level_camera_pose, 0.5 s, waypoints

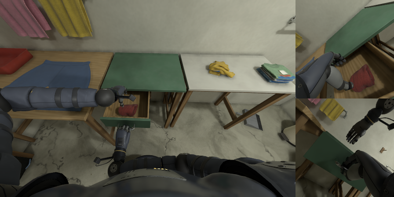R -148 634 226, 4 71 71, 2 -71 71, 0, tips 16 42 123, 22 51 124, 5 48 125, -12 52 121, -26 55 108. L -146 507 366, 1 99 12, -5 12 -99, 72, tips 15 -3 125, 21 -91 126, 4 -91 126, -13 -91 122, -27 -90 108. Base. Head -3 54. Camera 1344, 0 81 59, 100 0 0
R463658307504571571502429571000t500500500i500500500m500500500r500500500l500500500 L464627342501599512495512401072t500500500i500500500m500500500r500500500l500500500 B500500500 E500500

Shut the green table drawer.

R462658306503571571503429571000t505532483i498483492m499491495r501493496l501497499 L463618341501599514495514401073i500499500 E501499
